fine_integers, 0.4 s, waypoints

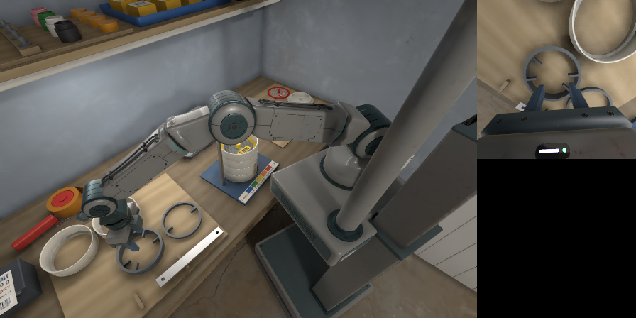R 212 669 88, -1 -1 -100, 92 -39 0, 48. Base. Camera -195 511 736, 62 -30 -73, -47 -88 -3
21224,66865,8839,26167,17244,-185,4759,0,0,0

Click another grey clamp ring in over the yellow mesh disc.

20647,68025,6724,26212,17262,-122,4759,0,4,-1
